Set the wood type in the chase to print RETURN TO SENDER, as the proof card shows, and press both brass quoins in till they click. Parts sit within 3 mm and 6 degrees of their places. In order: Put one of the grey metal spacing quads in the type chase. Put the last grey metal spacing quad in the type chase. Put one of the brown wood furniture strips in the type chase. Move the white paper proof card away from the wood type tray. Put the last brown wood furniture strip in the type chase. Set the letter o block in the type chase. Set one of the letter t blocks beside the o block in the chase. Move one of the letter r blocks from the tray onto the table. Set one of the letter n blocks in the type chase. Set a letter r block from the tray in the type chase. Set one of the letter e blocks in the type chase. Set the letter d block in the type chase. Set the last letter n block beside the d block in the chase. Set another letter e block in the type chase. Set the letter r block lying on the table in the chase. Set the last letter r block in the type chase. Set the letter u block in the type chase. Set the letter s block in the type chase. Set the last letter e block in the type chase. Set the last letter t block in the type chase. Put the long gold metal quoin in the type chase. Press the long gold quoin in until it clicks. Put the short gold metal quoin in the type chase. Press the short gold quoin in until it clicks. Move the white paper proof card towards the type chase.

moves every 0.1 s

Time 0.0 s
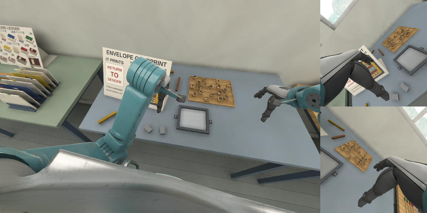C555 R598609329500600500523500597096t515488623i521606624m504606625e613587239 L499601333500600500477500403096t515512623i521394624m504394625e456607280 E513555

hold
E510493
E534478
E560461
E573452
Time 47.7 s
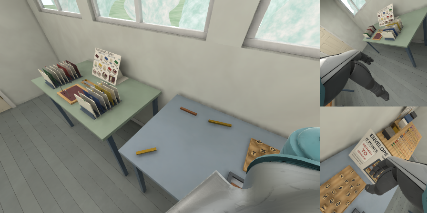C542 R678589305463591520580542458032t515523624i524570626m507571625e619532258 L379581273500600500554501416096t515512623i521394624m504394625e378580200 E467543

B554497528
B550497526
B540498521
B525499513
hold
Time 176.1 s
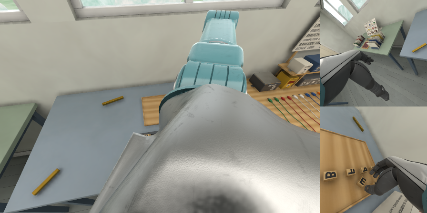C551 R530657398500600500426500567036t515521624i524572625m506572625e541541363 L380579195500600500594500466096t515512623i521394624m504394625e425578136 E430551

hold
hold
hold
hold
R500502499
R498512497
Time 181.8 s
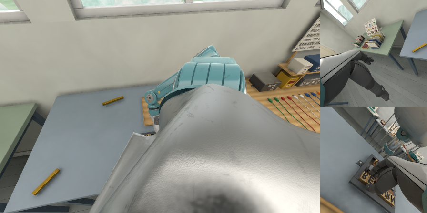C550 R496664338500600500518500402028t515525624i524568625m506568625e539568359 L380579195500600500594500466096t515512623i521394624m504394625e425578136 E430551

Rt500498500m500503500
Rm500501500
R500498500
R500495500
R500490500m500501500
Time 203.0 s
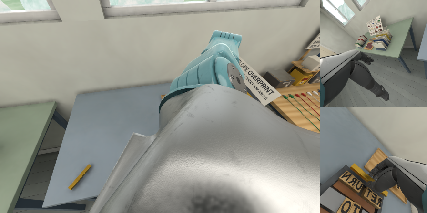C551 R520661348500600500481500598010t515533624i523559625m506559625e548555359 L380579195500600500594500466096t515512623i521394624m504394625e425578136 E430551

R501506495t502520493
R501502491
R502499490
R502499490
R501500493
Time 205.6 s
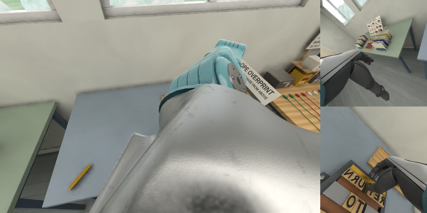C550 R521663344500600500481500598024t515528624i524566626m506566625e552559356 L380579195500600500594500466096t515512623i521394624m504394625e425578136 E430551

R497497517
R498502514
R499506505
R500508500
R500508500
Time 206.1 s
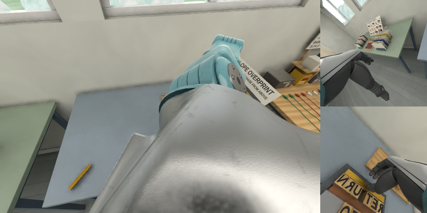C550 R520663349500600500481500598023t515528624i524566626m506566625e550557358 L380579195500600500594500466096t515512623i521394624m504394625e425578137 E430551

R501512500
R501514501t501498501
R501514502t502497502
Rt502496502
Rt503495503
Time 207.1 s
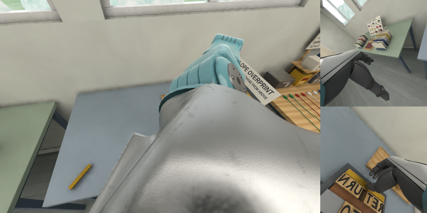C550 R520663349500600498481502598023t515528625i524566626m506566625e549556358 L380579195500600500594500466096t515512623i521394624m504394625e425578136 E430551

R499485499
R489482497501498500500t498502499
R472484496501495500500
R454488495500492500500t497504499
R443491492500490500500
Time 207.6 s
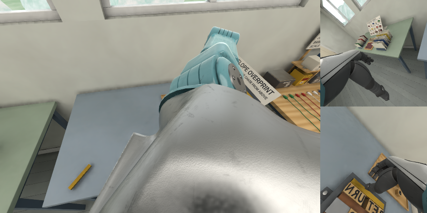C551 R509656347500600498474502597025t516526625i524566626m506566625e545553361 L380579195500600500594500466096t515512623i521394624m504394625e425578136 E430551

R438493489500489501500
R437495487500488501500
R438497486501487500500
R438498484501487500500
R439498481500488501500e477547483
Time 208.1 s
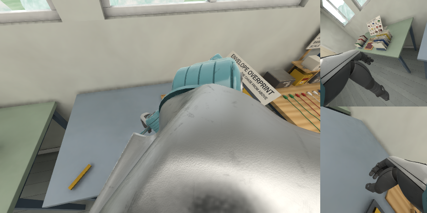C551 R476653340501600499454501589024t515527625i524566626m506566625e545575352 L380579195500600500594500466096t515512623i521394624m504394625e425578136 E430551

R440499478500488501500
R441499474500487500500
R443500470500487500500
R445500468500487501500
R447501465500488501500e456526479
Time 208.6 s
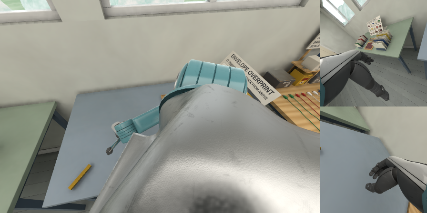C551 R448653327501600500437501578024t515527625i524566626m506566625e526597342 L380579195500600500594500466096t515512623i521394624m504394625e425578136 E430551

R449502462500488501500e454521478
R451502459500488501500
R452503457500488501500
R454504456500488501500
R457505456500488500500
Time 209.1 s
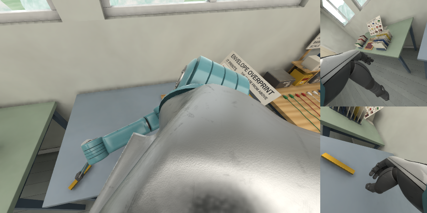C550 R419654304500600500420500560024t515527625i524566626m506566625e502606328 L380579195500600500594500466096t515512623i521394624m504394625e425578136 E430551

R460506458500489500500e461502474
R468507466499492501500
R479508477499495501500
R490507488500497501500
R496503496
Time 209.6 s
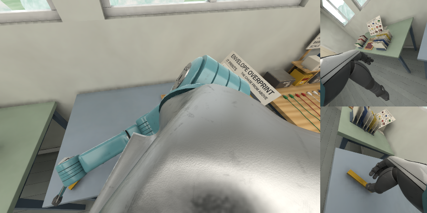C550 R405658288500600500413500549024t515527625i524566626m506566625e488607317 L380579195500600500594500466096t515512623i521394624m504394625e425578136 E430551

hold
R500500500499500500500
hold
hold
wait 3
R500501500
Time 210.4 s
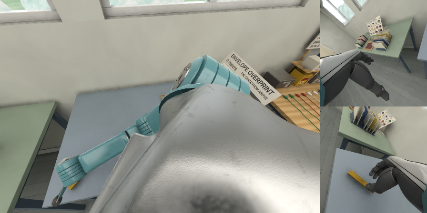C550 R405658288500600500413500549024t515527625i524566626m506566625e488607317 L380579195500600500594500466096t515512623i521394624m504394625e425578136 E430551

hold
hold
hold
R498512497
R497522494
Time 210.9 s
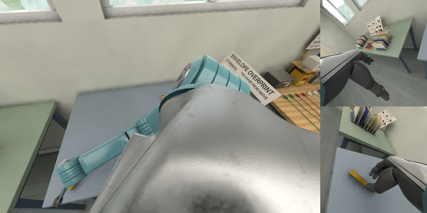C551 R404662287500600500413500549024t515527625i524566626m506566625e488607316 L380579195500600500594500466096t515512623i521394624m504394625e425578136 E430551

R498524494
R499518497
R500510499
hold
hold
Rt500504500i500497500m500497500
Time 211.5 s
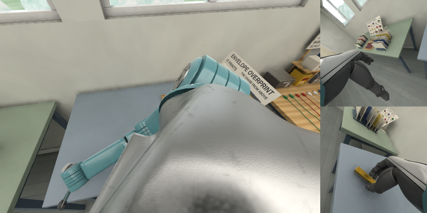C550 R404668286500600500413500549024t515527625i524566626m506566625e488608312 L380579195500600500594500466096t515512623i521394624m504394625e425578136 E430551

Rt500506500i500495500m500495500
Rt500506500i500495500m500495500
Rt500506500i500494500m500495500
Rt500506500i500494500m500495500
Rt500505498i500498499m500498499
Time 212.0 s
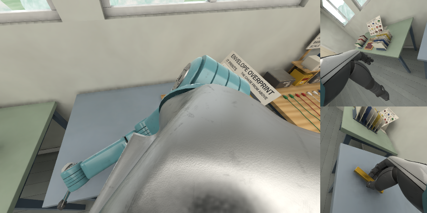C550 R404668286500600500413500549013t515533625i524561626m506561626e488608312 L380579195500600500594500466096t515512623i521394624m504394625e425578136 E430551

Rt501513495i499495497m500495497
Rt502520492i498491496m500492496
Rt502521492m499491496
Ri498489497m499490496
hold
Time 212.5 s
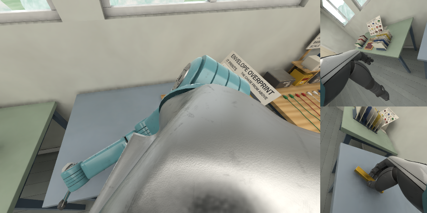C550 R404668286500600500413500549011t515535624i524561626m506561625e488608312 L380579195500600500594500466096t515512623i521394624m504394625e425578136 E430551

Ri498489496
hold
hold
R500494500
R500488500
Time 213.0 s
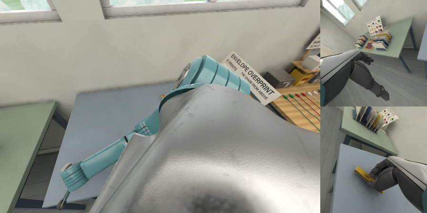C550 R404666286500600500413500549010t515535624i523560625m506560625e488608313 L380579195500600500594500466096t515512623i521394624m504394625e425578136 E430551

R500479501
R503474501500501500500e499497509
R518476505500509500500e509501508
R536483511500518500500e523506505
R551489516500525500500e534510502
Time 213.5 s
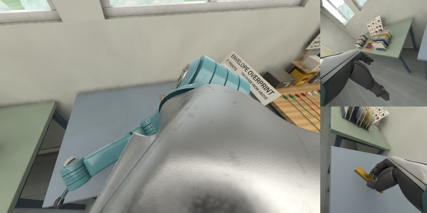C551 R411656288499600500420500560010t515535624i523560625m506560625e493608316 L380579195500600500594500466096t515512623i521394624m504394625e425578136 E430551

R559493519500529499500e539510500
R562496520500531499500e541509498
R562496520501531499500e541507496
R563497519501531499500e542505495
R562498519501531499500e548505483
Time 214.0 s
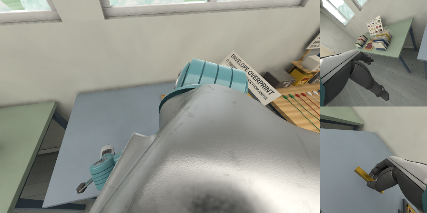C551 R446653300499600499467500594010t515535624i523560625m506560625e514612316 L380579195500600500594500466096t515512623i521394624m504394625e425578136 E430551

R562499520501532499500e556504468
R563499519500532499500e559500458
R564500520501532499500e554494466
R564500520501531499500e548489479
R563501520501531499500e544485485
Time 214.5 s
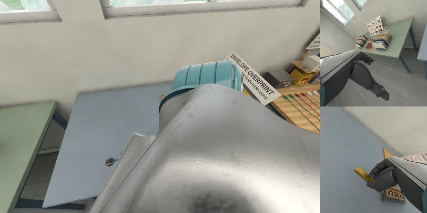C550 R475652309499600499517501598010t515535624i523560625m506560625e542611301 L380579195500600500594500466096t515512623i521394624m504394625e425578136 E430551

R562501520501531499500e542482485
R563501520501531499500e540479483
R563501519501531499500e538477482
R563502519501531499500e535475481
R563503520501531499500e530475479
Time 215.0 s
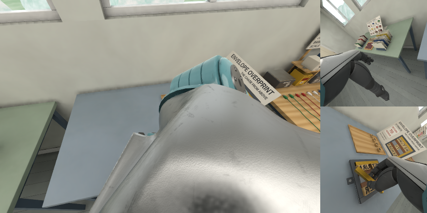C551 R511653320499600500571501570010t515535624i523560625m506560625e563599292 L380579195500600500594500466096t515512623i521394624m504394625e425578136 E430551

R563504520501531499500e525476478
R562504519500531499500e519479478
R559505518500529499500e513483481
R553506516501526499500e508488485
R538507512501519500500
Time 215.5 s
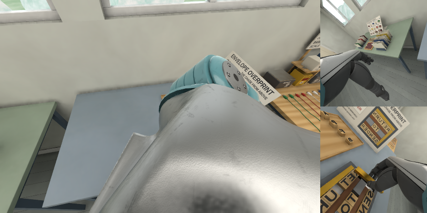C551 R541656330500600500597500526010t515535624i523560625m506560625e573589282 L380579195500600500594500466096t515512623i521394624m504394625e425578136 E430551

R523507508501511500500
R511504503500505499500
hold
hold
hold
hold
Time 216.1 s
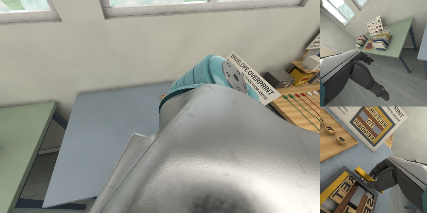C550 R545658331500600500598500519010t515535624i523560625m506560625e573589281 L380579195500600500594500466096t515512623i521394624m504394625e425578136 E430551

R499506501
R498511501
R498512500
R498510500
R496506499
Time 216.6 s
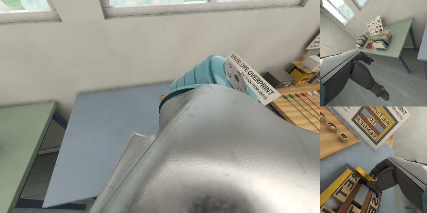C550 R544663331500600500598500519010t515535624i523560625m506560625e571591281 L380579195500600500594500466096t515512623i521394624m504394625e425578136 E430551

R493502498
R490500498
R490500498
R493500499
R495500499
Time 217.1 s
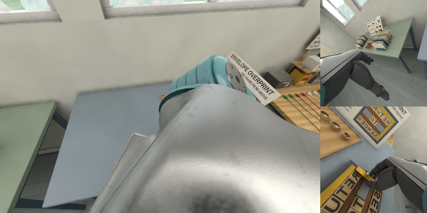C550 R540663331500600500598500519010t515535624i523560625m506560625e568594281 L380579195500600500594500466096t515512623i521394624m504394625e425578136 E430551

R498500500
R501501501
R501502501e503499503
R501502501t501514495i499492497m500492496
Rt500505499i500497499m500497499
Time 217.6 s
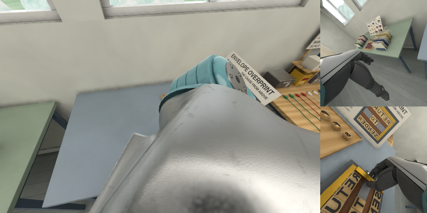C551 R540664331500600500598500519011t515534624i523560625m506560625e569594282 L380579195500600500594500466096t515512623i521394624m504394625e425578136 E430551

R500500500t500499500i500501500m500501500
Rt500499500i500502500m500502500
Rt500499500i500502500m500502500
Rt500498500i500502500m500502500
Rt500495500i500504500m500504500
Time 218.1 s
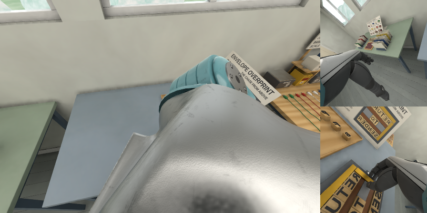C550 R540664331500600500598500519017t515532624i524563625m506563625e569594282 L380579195500600500594500466096t515512623i521394624m504394625e425578136 E430551

hold
hold
hold
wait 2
R500497500
R501494501
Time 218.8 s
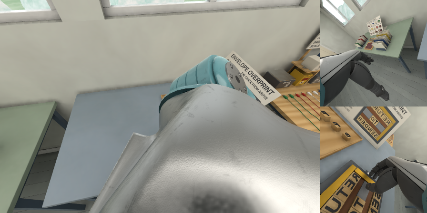C550 R540663331500600500598500519024t515528624i524566625m506566625e569593282 L380579195500600500594500466096t515512623i521394624m504394625e425578136 E430551

R510495502
R519499504
R515503503
R506506501
R501507500
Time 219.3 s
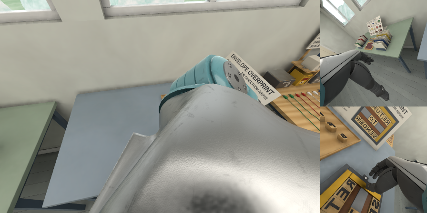C550 R546663332500600500598500519024t514528624i524566625m506566625e571591281 L380579195500600500594500466096t515512623i521394624m504394625e425578136 E430551

R500509500
R500512500500500500500t501499500
R501514500
R501514499
Rt503498502
Rt503497502
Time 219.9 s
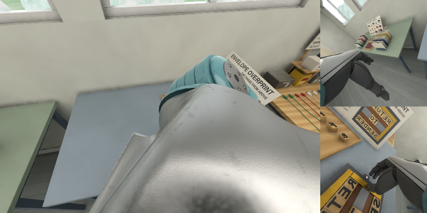C550 R545664333498600501598502520022t513529623i524566625m506566625e572591281 L380579195500600500594500466096t515512623i521394624m504394625e425578137 E430551

hold
Rt504496502
R501508500
R500499500500500499500t504495503e501499502
R499491501501500500500t504495502e504496502
R499485501
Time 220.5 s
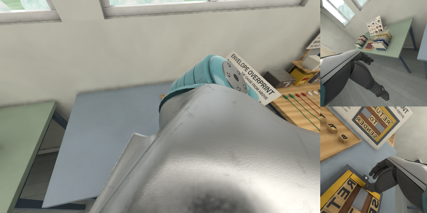C551 R545661332497600501598503520027t518525626i524566625m506566625e572589280 L380579195500600500594500466096t515512623i521394624m504394625e424578136 E430551

R491485508498498501500t499497499i500504500m500504500
R478492521495496503500t497499499e496509532
R465499535492493504500e490514553
R458501542490491505500e480518559
R455495544489491506500e473518556
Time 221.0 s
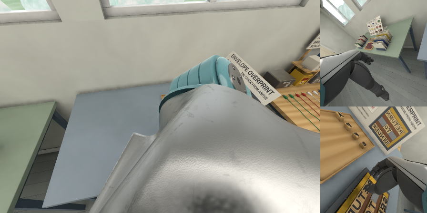C551 R529659346491599488595512529032t515523625i524570625m506570625e568594298 L380579195500600500594500466096t515512623i521394624m504394625e425578136 E430551

R455486543489491506500e470514553
R456478542490490505500e471504556
R458473541490490505500e477487566
R459469541490491505500e479473571
R460467540490491504500e476467566
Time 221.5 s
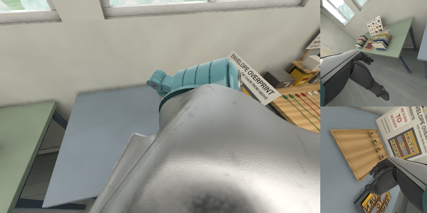C551 R507645368487594468587526541032t515523625i524570625m506570625e554592331 L380579195500600500594500466096t515512623i521394624m504394625e425578136 E430551

R460466538491490504500e472460561
R460465537491490504500e470451557
R463465534491491503500e469448549
R469467530492492503500e470453537
R473470526493494503500e470466525
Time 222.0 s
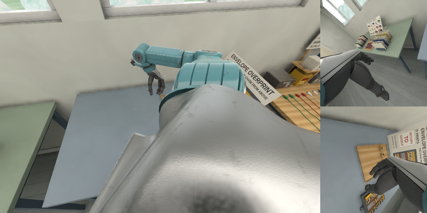C551 R489629383489587453579537549032t515523625i524570625m506570625e538569359 L380579195500600500594500466096t515512623i521394624m504394625e425578136 E430551

R476471524494494502500
R478472522495495502500
R478473520496495502500e470495507
R479473517496495502500e472484509
R481472516496495501500e473476509
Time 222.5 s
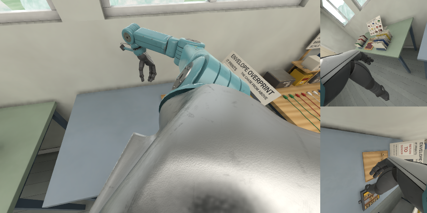C551 R477613395492581442572545553032t515523625i524570625m506570625e522562364 L380579195500600500594500466096t515512623i521394624m504394625e425578136 E430551

R483471515496495501500e474473508
R486471513497496501500e478473506
R491474509e486477504
R496481505e493482503
R499491502
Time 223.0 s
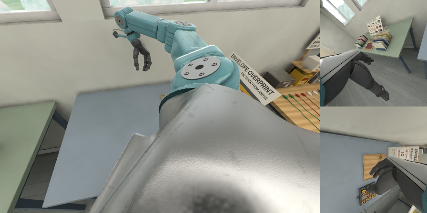C550 R472600400494579439570547554032t515523625i524570625m506570625e513550367 L380579195500600500594500466096t515512623i521394624m504394625e425578136 E430551

hold
R499500500
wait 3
B497498500
B488493498
B476486496
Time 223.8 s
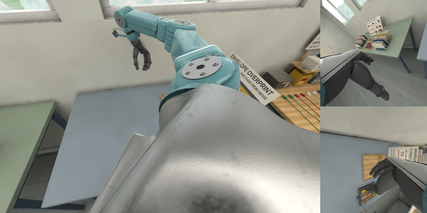C550 R472600400494579439570547554032t515523625i524570625m506570625e514549368 L380580195500600500594500466096t515512623i521394624m504394625e426578137 E430551

B464479494
B457475493
B458475493
B465479494
B478486496
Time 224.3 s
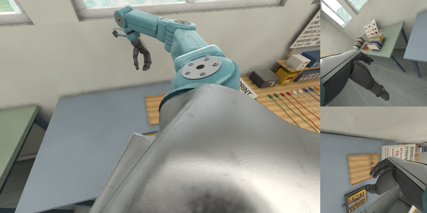C551 R471600400493579439569548554032t515523625i524570625m506570625e511549367 L380579195500600500594500466096t515512623i521394624m504394625e424578136 E430551

R496500499500499500500 B492495499
hold
hold
hold
hold
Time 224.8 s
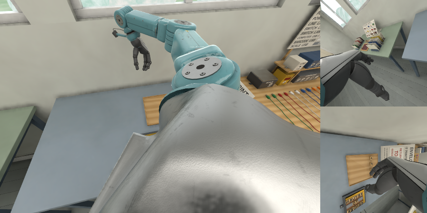C550 R472600400494579439569547555032t515523625i524570625m506570625e513549368 L380579195500600500594500466096t515512623i521394624m504394625e425578136 E430551

hold
hold
hold
hold
hold
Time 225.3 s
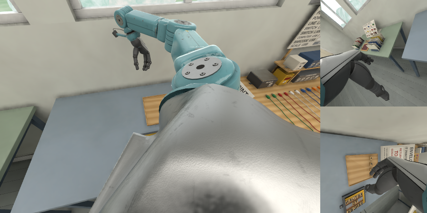C550 R472600400494579439569547555032t515523625i524570625m506570625e513549367 L380579195500600500594500466096t515512623i521394624m504394625e425578136 E430551

R508496504501501500500
R518492508502503501500
R536490515503506502500
R551490520503508502500
R560491523504509502500
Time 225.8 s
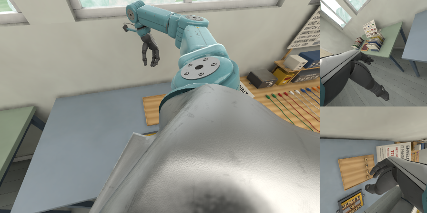C550 R485596406488581443572547551032t515523625i524570625m506570625e524545367 L380579195500600500594500466096t515512623i521394624m504394625e425578136 E430551

R562492523505509503500
R563493521506509502500
R564494518506510502500
R565495515506510502500
R566495513506510502500
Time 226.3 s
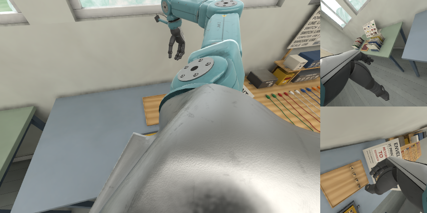C550 R518593417475585454578546542032t515523625i524570625m506570625e543535362 L380579195500600500594500466096t515512623i521394624m504394625e425578136 E430551

R567496509506510502500e530486485
R567497504506510502500
R567498499506510501500
R567499496506510501500
R566500492506510501500
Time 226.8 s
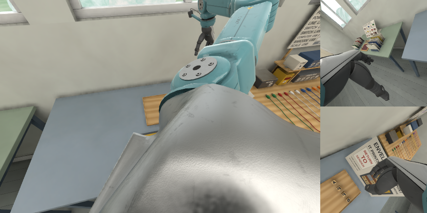C550 R553592419465588469583545532032t515523625i524570625m506570625e559528353 L380579195500600500594500466096t515512623i521394624m504394625e425578136 E430551

R566500489506510501500
R565501486506509500500
R564502484506509500500
R561504483506509500500
R555505484505508500500
